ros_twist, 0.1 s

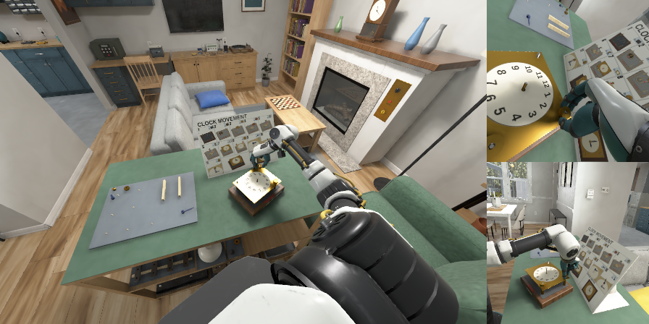R 463 -441 97, -1 -1 -100, 72 69 -1, 17, tips 14 29 124, 24 62 126, 6 62 125, -9 40 63, -21 39 57. Base. Head -35 46. Camera 57 -53 698, 57 -40 -72, -58 -81 0

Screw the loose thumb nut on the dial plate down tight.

twist: {linear: {x: 0.005, y: 0.002, z: -0.001}, angular: {x: 0.02, y: -0.01, z: -1.61}}
gripper: {position: 0.002}
thumb: {thumb_x: 0.000, thumb_y: 0.000, thumb_z: 0.000}
index: {index_x: 0.002, index_y: -0.009, index_z: -0.001}
middle: {middle_x: -0.001, middle_y: -0.012, middle_z: -0.003}
ring: {ring_x: 0.000, ring_y: 0.000, ring_z: 0.000}
little: {little_x: 0.001, little_y: 0.000, little_z: -0.015}
cmd_vel: {linear: {x: 0.000, y: 0.000}, angular: {z: 0.00}}
head: {pan: 0.00, tilt: 0.00}
